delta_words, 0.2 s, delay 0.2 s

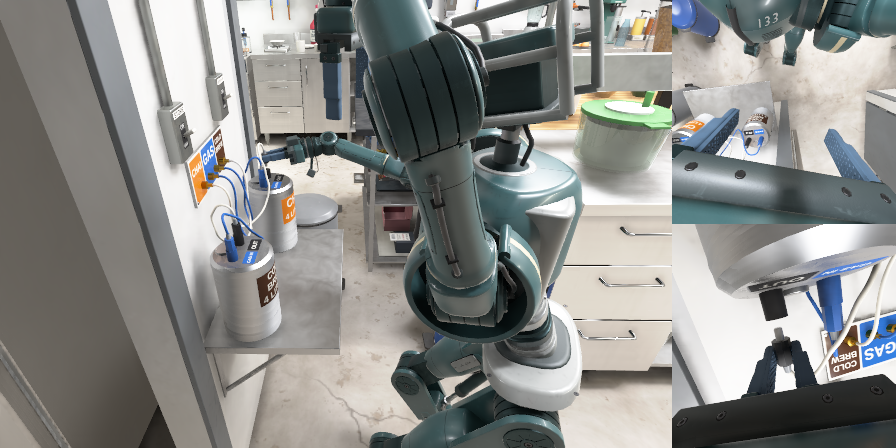R -235 479 1200, -98 13 -17, 17 0 -99, 20. L 16 149 592, 0 100 0, -37 0 -93, 110. Base. Camera 785, -1 52 85, 100 2 0

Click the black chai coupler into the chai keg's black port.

R down 3 near 2 tipaway 0 close 20 L right 0 B500500500
